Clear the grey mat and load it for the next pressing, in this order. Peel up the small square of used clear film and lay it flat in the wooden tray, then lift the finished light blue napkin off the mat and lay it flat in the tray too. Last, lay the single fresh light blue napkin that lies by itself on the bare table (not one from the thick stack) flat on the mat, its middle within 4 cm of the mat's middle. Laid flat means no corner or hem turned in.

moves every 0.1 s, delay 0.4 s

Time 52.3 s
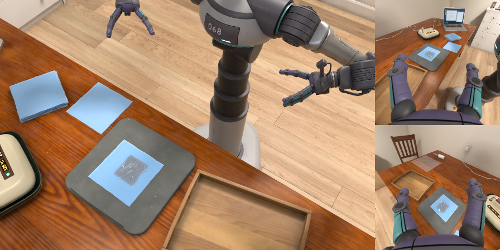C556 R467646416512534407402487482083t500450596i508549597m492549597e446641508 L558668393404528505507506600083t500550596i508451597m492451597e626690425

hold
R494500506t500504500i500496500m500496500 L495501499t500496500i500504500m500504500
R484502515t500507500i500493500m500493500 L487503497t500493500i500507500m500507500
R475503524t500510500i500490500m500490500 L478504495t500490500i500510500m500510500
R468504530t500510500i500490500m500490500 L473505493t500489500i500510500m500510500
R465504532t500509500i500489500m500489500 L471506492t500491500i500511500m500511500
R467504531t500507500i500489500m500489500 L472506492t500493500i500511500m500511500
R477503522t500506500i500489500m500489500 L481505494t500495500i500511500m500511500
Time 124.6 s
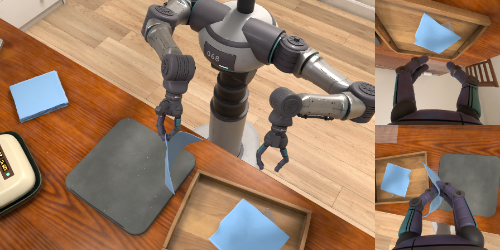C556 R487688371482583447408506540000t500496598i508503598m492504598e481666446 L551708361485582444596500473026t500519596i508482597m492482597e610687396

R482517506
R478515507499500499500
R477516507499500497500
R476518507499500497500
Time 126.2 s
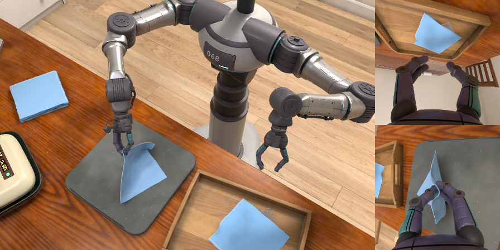C556 R454723381504579439409529531000t500496598i508503598m492504598e450686462 L551708361485582444596500473026t500519596i508482597m492482597e610687396

R484516505499500496500
R487514504499500497500
R488513503499499498500
R487513503499499498500
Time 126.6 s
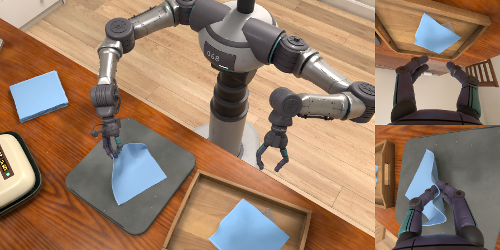C556 R445732384511577437411537529000t500496598i508503598m492504598e448693465 L551708361485582444596500473026t500519596i508482597m492482597e610687396

R488513504499500497500
R490511504
R494506502500500499500
hold
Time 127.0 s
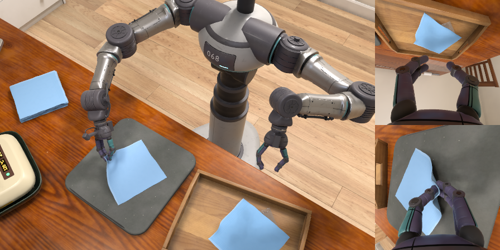C556 R439738385515575436413541528000t500496598i508503598m492504598e448699466 L551708361485582444596500473026t500519596i508482597m492482597e610687396

R500500500
hold
hold
Rt500501499i500500499m500499499
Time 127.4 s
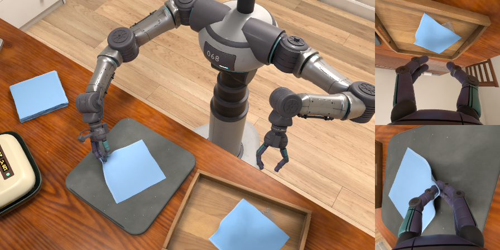C556 R436742386517574436414544527000t500496598i508503598m492504598e449702465 L551708361485582444596500473026t500519596i508482597m492482597e610687396

Rt500492499i500509499m500508499
Rt500486499i500514499m500513499
Rt500486498i500514499m500513499
Rt500491499
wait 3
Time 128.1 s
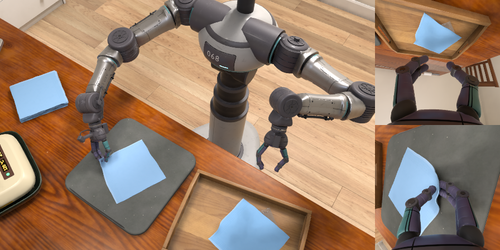C556 R436742386517574436414544527008t500490597i508509597m492509597e449702465 L551708361485582444596500473026t500519596i508482597m492482597e610687396

R500499500
hold
R500498500
R500497501
R497493503
R495488506
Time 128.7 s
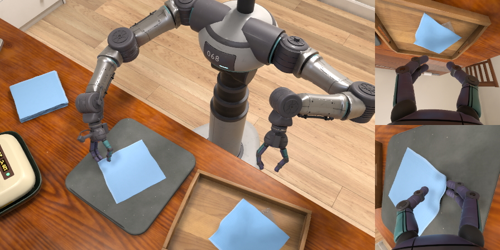C556 R436742386517574436414544527026t500481596i508518597m492518597e449702465 L551708361485582444596500473026t500519596i508482597m492482597e610687396

R497481509
R500476512
R505476512
R508479511
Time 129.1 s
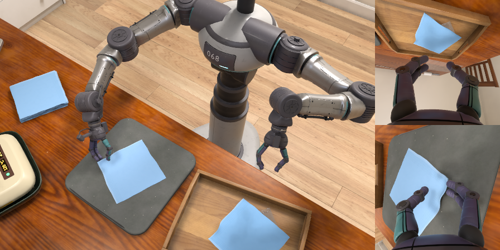C556 R435741387517575436414543528026t500481596i508518597m492518597e449701466 L551708361485582444596500473026t500519596i508482597m492482597e610687396

R506488507
hold
R500499500
hold
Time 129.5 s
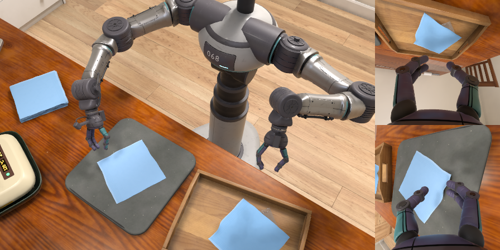C556 R435731391517574435414543527026t500481596i508518597m492518597e444696472 L551708361485582444596500473026t500519596i508482597m492482597e610687396

hold
hold
R504506490
R509513480
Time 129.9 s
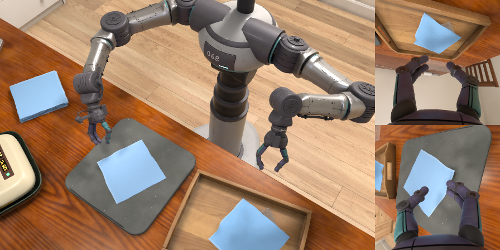C556 R437728393517575436414543527026t500481596i508518597m492518597e443695475 L551708361485582444596500473026t500519596i508482597m492482597e610687396

R511517474
R510518474
R505518482
R499518492
R494514498
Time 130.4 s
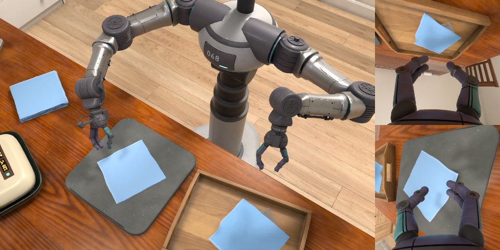C556 R439731389517575436414544527026t500481596i508518597m492518597e445696470 L551708361485582444596500473026t500519596i508482597m492482597e610687396

R491510501
R491507502
R490504502
R490503502
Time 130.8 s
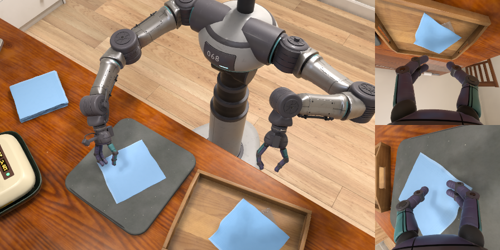C556 R441739381517575436414544527026t500481596i508518597m492518597e452701460 L551708361485582444596500473026t500519596i508482597m492482597e610687396

R493502502
R496496501
R498489500
R500481500
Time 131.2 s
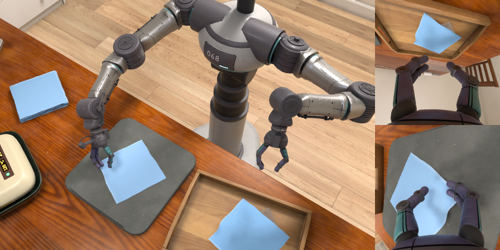C556 R436743381517574436414544527026t500481596i508518597m492518597e455703458 L551708361485582444596500473026t500519596i508482597m492482597e610687396

R501478501
R502486501
R501495500
hold
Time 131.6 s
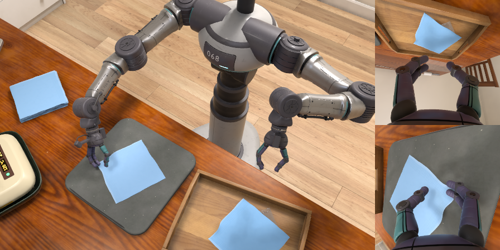C556 R434741382517574436414544527026t500481596i508518597m492518597e456702456 L551708361485582444596500473026t500519596i508482597m492482597e610687396

R500499500
hold
hold
R502492509501502503500
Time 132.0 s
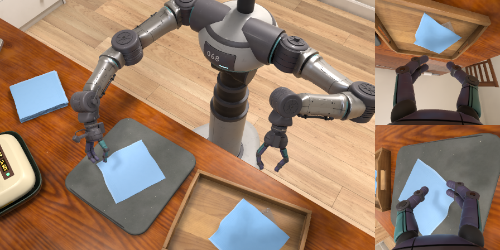C556 R435735382517575436414543527026t500481596i508518597m492518597e453699458 L551708361485582444596500473026t500519596i508482597m492482597e610687396

R504485518503504506500
R506479527504506509500
R508475533505508511500
R510472537506509512500e487473537
R510471539506510512500e492476531
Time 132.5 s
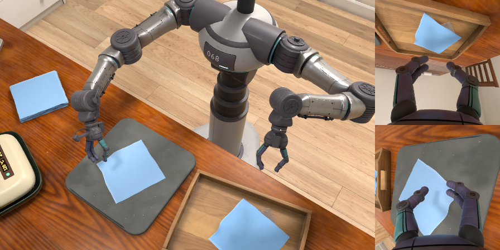C556 R435734383515575436414542529026t500481596i508518597m492518597e451698462 L551708361485582445596500473026t500519596i508482597m492482597e610687396

R510471538506510512500e495480529
R510472536506509512500e498482524
R508476531505508511500e500485518
R506481525504506508500e501488514
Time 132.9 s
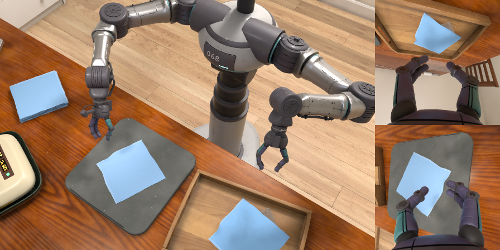C556 R438723397495581441412525541026t500481596i508518597m492518597e442686478 L551708361485582444596500473026t500519596i508482597m492482597e610688396

R504488515503503505500
hold
hold
R500500500
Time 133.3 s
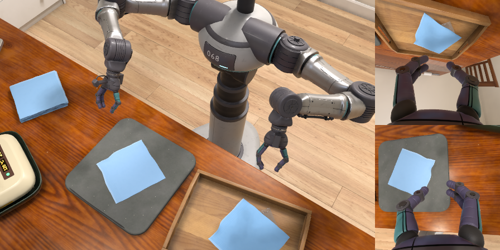C556 R441711413472582450417505555026t500481596i508518597m492518597e441678489 L551708361485582444596500473026t500519596i508482597m492482597e610687396

hold
hold
hold
hold
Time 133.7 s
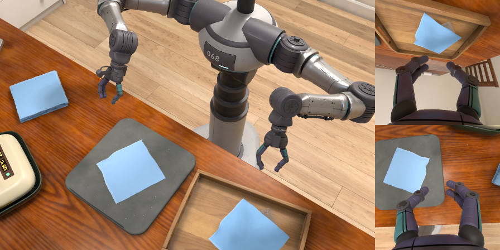C556 R442708417467582453418500557026t500481596i508518597m492518597e442676491 L551708361485582444596500473026t500519596i508482597m492482597e610687396

hold
hold
hold
hold
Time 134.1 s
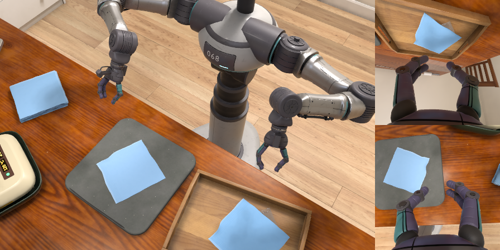C556 R442708417467582453418500557026t500481596i508518597m492518597e442676491 L551708361485582444596500473026t500519596i508482597m492482597e610687396

hold
hold
hold
hold
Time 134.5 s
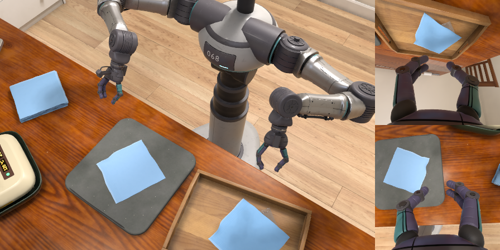C556 R442708417467582453418500557026t500481596i508518597m492518597e442676491 L551708361485582444596500473026t500519596i508482597m492482597e610687396

done
